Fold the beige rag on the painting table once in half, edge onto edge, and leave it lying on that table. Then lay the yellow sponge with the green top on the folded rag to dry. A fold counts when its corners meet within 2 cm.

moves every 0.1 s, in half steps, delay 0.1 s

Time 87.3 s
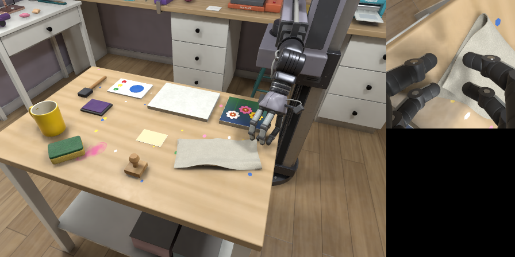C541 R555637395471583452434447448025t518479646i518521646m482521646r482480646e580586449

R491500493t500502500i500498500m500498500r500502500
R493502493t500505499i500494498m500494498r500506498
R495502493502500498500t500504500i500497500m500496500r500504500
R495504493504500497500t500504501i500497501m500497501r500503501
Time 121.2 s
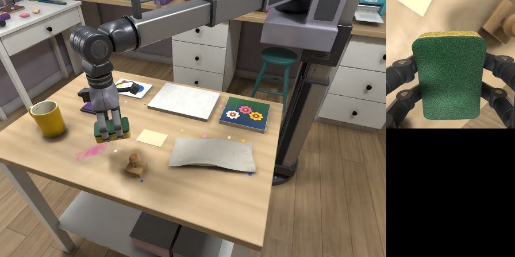C541 R446619386500600500526500403051t518467647i518534647m482535647r482467647e464558405

R606500504500516498500
R607500502500516498500
R605500501500514500500
R607500502500514500500
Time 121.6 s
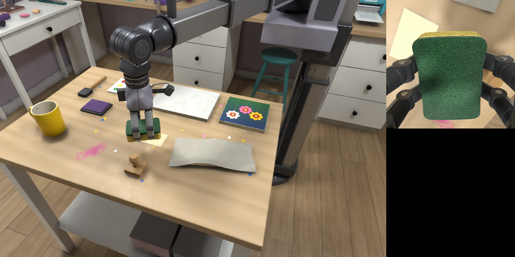C541 R469619387500600500515500401051t518467647i518534647m482535647r482467647e485558406

R607500502500514498500
R604500503500516498500
R607500502500516500500
R605498501500514500500
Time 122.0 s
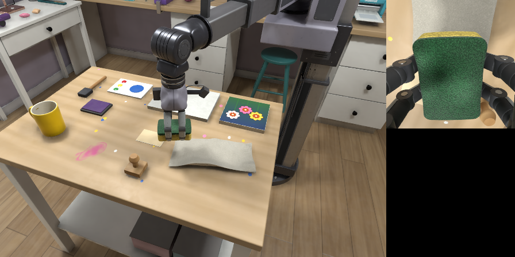C541 R491619387500600500504500400051t518467647i518534647m482535647r482467647e506558408

R605500501500514500500
R598500503500514498500
R562500502500510498500
R522500501
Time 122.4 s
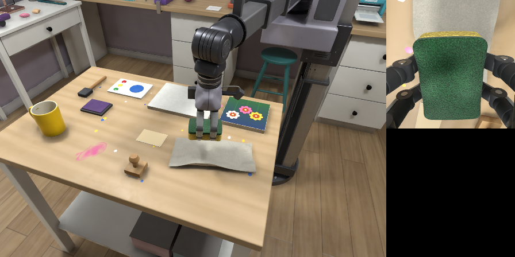C541 R513619388500600500494500400051t518467647i518534647m482535647r482467647e526558409

R502500498500500500500
hold
R498500500
R498508500e498508500
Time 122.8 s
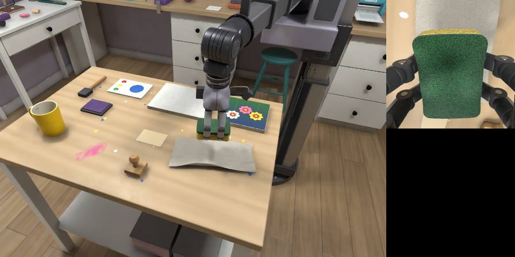C541 R516619388500600500492500400051t518467647i518534647m482535647r482467647e528558409

R500524500e500524500
R500544500e500538500
R500556500e500546500
R500560500e500548500
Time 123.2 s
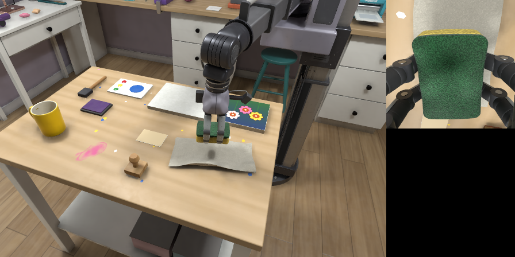C541 R515624388500600500492500400051t518467647i518534647m482535647r482467647e528562409

R500560500e500546500
R500558500e500546500
R500550500e500546500
R500534500e500534500
